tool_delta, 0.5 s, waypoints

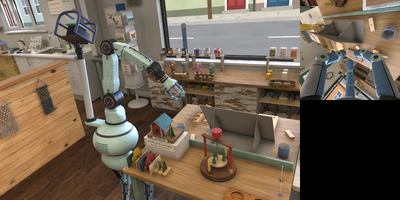R 109 677 1447, 61 76 -22, -23 43 87, 24, tips 0 -20 147, 17 10 146, -17 10 146. Base. Camera 987, -6 42 91, 99 14 0

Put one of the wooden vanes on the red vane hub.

R502499500500500502501t500500500i500500500m500500500 B547478460
